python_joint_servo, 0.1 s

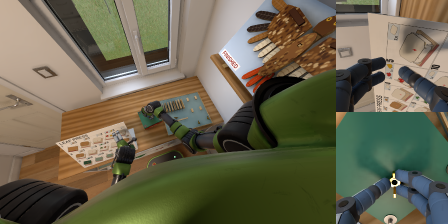R joints -24 6 79 25 -52 139, 502 5 869, 0 0 -100, -57 -82 0, 5, tips 0 -10 145, 12 12 146, -12 11 147. L joints -29 -39 133 -26 -79 47, 365 229 1050, 87 33 -37, -39 0 -92, 18, tips 0 18 146, 12 -17 146, -12 -17 147. Torso joints 787. Base. Head -20 64. Camera 89 -20 1771, 40 -15 -90, -34 -94 0
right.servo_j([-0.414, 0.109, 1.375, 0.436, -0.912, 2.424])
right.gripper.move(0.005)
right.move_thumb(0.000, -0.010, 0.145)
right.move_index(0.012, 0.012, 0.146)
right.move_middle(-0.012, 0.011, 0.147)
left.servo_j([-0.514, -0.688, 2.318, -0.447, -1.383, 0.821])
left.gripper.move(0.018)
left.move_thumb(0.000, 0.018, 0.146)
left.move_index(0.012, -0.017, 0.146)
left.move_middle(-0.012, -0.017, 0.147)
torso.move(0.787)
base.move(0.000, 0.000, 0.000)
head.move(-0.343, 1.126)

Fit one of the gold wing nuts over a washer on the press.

right.servo_j([-0.412, 0.109, 1.424, 0.434, -0.960, 2.431])
right.gripper.move(0.000)
right.move_thumb(0.000, -0.001, 0.141)
right.move_index(0.012, 0.005, 0.144)
right.move_middle(-0.012, 0.002, 0.144)
left.move_thumb(0.000, 0.017, 0.145)
head.move(-0.342, 1.125)
